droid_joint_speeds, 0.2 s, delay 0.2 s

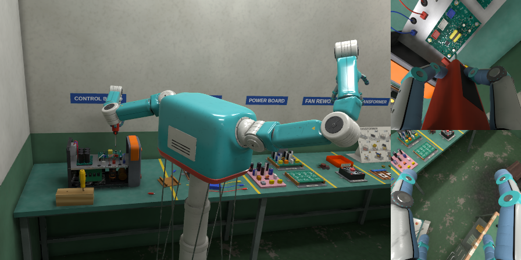R joints 31 107 29 102 -70 102 -33, 329 -451 793, 67 9 -74, -31 -87 -38, 126, tips 0 -73 123, 72 0 123, 0 72 123, -72 0 123. L joints -52 50 69 87 -112 104 97, -44 755 354, -1 0 -100, -87 49 1, 35, tips 0 23 122, 24 0 122, 0 -25 122, -25 0 122. Torso joints 663. Base. Camera -954 -1001 1011, 63 70 -32, 76 -65 8

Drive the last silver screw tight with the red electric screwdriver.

[0.00, -0.02, 0.00, -0.01, -0.02, 0.01, -0.01, 0.00, 0.000, 0.000, 0.000, 0.000, 0.000, 0.000, 0.000, 0.000, 0.000, 0.000, 0.000, 0.000, 0.02, -0.01, -0.03, 0.08, 0.00, 0.01, 0.08, 0.84, 0.000, 0.000, 0.000, 0.000, 0.000, 0.000, 0.000, 0.000, 0.000, 0.000, 0.000, 0.000, 0.000, 0.000, 0.000, 0.00]
